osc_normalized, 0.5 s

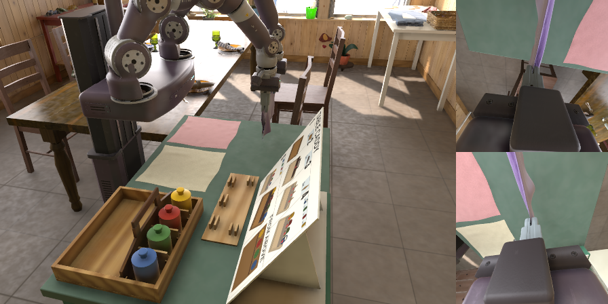R 405 111 1025, 0 1 -100, 100 -7 0, 2. L 416 291 1025, 1 0 -100, -100 6 -1, 2. Base. Camera 518 -1037 1538, -18 83 -52, 98 20 -2

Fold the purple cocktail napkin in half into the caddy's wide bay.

[0.009, 0.004, -0.004, 0.000, 0.000, 0.000, 1.00, 0.009, 0.004, -0.005, 0.000, 0.000, 0.000, 0.89, -0.047, -0.027, -0.001]
